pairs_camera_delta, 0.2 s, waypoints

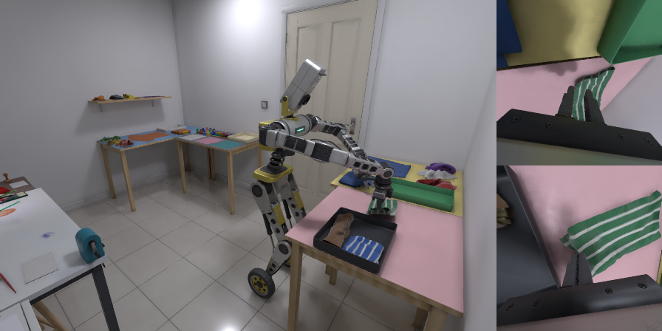R 633 200 1168, 16 86 49, 61 -47 63, 2. L 717 124 1422, 16 92 -36, 62 -38 -69, 20. Base. Camera 1429, -2 -94 -34

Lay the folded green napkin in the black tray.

R: position x=-3 y=-5 z=-16 rotation rx=+1.4 ry=+0.2 rz=-0.5 grip=-2 | L: position x=+0 y=+0 z=+0 | base forward=+0 left=+0 turn_left=+0.0
